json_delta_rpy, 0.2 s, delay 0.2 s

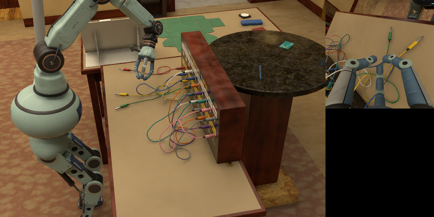R 390 -11 121, -36 -60 -71, 4 75 -66, 16, tips 0 -16 146, 14 8 147, -14 8 146. Base. Camera 234 -1628 1085, 12 80 -58, 98 -18 -4

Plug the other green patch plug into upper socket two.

{"arm": {"position": {"x": -10.6, "y": -18.7, "z": -17.5}, "rotation": {"roll": -2.3, "pitch": -4.5, "yaw": -16.6}}}
